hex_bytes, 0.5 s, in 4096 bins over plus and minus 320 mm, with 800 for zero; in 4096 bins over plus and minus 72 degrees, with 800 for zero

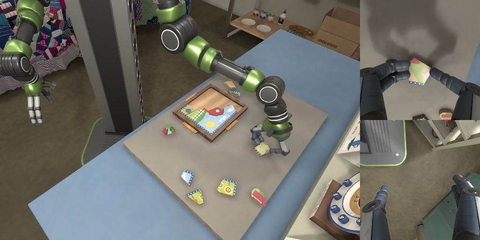R -521 702 632, 3 97 -24, 8 -24 -97, 126, tips 0 -75 146, 12 74 147, -12 74 147. L 338 669 456, 0 100 0, 63 0 -78, 34, tips 0 26 129, 12 -25 131, -12 -25 131. Base. Camera 1496, 4 76 65, 100 -5 0

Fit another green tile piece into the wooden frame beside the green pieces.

8008008008008008000008008008008008008008008008007F37C1743802801847D8F8007FA7F98008078008008077F9800800800
